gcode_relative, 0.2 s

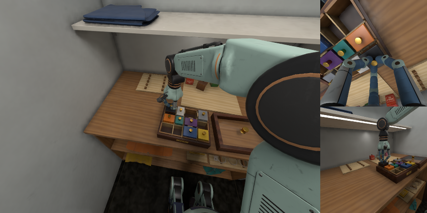R 447 219 96, 0 0 -100, 93 37 0, 8, tips 0 -11 146, 11 7 146, -10 7 146. Base. Camera 66 222 560, 62 10 -78, 16 -99 0

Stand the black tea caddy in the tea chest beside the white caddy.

G91 G1 X-0.1 Y-0.1 Z-4.8 A0.0 B0.0 C0.0 S0.0
